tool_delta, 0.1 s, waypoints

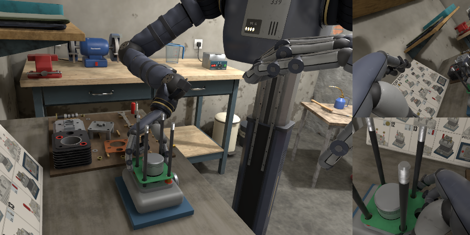R -43 346 566, 21 85 -49, -92 0 -39, 52, tips 15 1 125, 15 91 126, 7 44 63, -10 42 56, -22 42 51. L 139 96 278, -51 76 39, 60 65 -47, 96, tips 15 12 123, 21 -106 124, 4 -106 125, -13 -107 122, -28 -104 102. Base. Camera 1286, 3 36 93, 100 -7 0

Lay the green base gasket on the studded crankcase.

R494500509501499500483t501519501i501481501m500500500r501500500l501499501 L501500500 B500500500
